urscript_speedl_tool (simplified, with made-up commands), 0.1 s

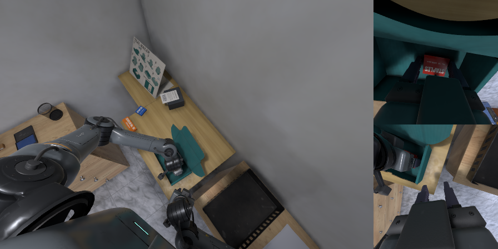R -14 789 -38, 6 97 22, 90 5 -44, 40. L -64 924 100, 0 100 1, 51 0 -86, 70. Base. Head 35 68. Camera 941, 0 93 38, 100 0 0

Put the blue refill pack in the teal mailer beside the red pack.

right: speedl(in_tool([0.000, 0.000, 0.000, 0.00, 0.00, 0.00]), a=5)
right: rq_move(146)
left: speedl(in_tool([0.000, -0.001, -0.089, 0.00, 0.00, 0.00]), a=5)
left: rq_move(66)
set_base([0.000, 0.000, 0.00])
set_head([0.00, 0.00])
